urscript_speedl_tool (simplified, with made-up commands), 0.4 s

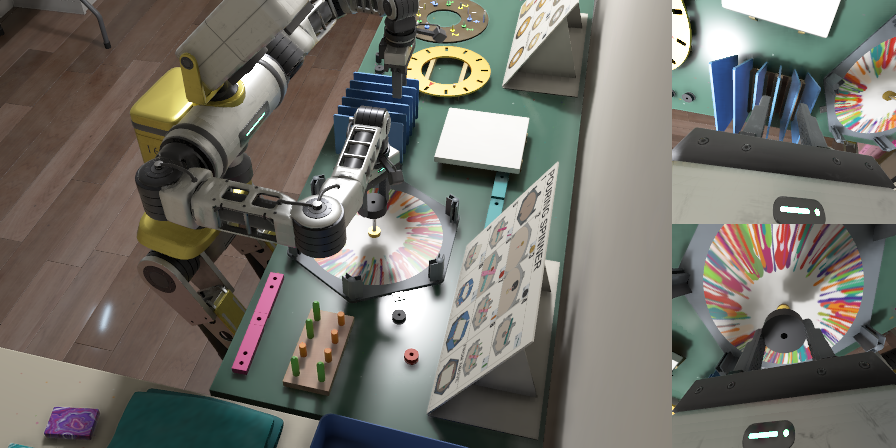R 23 1129 1201, 0 100 0, -73 0 -69, 52. L 94 1044 1493, 0 100 0, -28 0 -96, 39. Base. Camera 1227, -3 70 71, 100 5 0

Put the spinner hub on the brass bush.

right: speedl(in_tool([0.000, 0.000, 0.008, 0.00, 0.00, 0.00]), a=5)
right: rq_move(157)
left: speedl(in_tool([0.000, 0.000, 0.000, 0.00, 0.00, 0.00]), a=5)
left: rq_move(165)
set_base([0.000, 0.000, 0.000])
